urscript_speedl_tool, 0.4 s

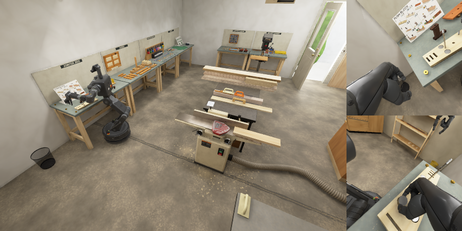R -1403 1398 2369, 24 97 -4, -16 0 -99, 13, tips 15 28 124, 15 67 125, 6 45 63, -10 42 56, -22 42 51. L -1508 1224 1948, 0 100 0, 87 0 -49, 19, tips 15 -23 124, 15 -71 125, 6 -43 74, -10 -40 66, -22 -40 59. Base. Camera 2289, -1 59 80, 100 1 0

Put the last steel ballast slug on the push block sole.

speedl(in_tool([0.000, 0.000, 0.000, 0.00, 0.00, 0.00]), a=5) # right
rq_move(219) # right
set_thumb([-0.004, -0.049, 0.015]) # right
set_index([-0.008, 0.047, 0.014]) # right
set_middle([0.000, 0.000, 0.000]) # right
set_ring([0.000, 0.000, 0.000]) # right
set_little([0.000, 0.000, 0.000]) # right
speedl(in_tool([0.000, 0.000, 0.000, 0.00, 0.00, 0.00]), a=5) # left
rq_move(203) # left
set_thumb([0.000, 0.000, 0.000]) # left
set_index([0.000, 0.000, 0.000]) # left
set_middle([0.000, 0.000, 0.000]) # left
set_ring([0.000, 0.000, 0.000]) # left
set_little([0.000, 0.000, 0.000]) # left
set_base([0.000, 0.000, 0.000])
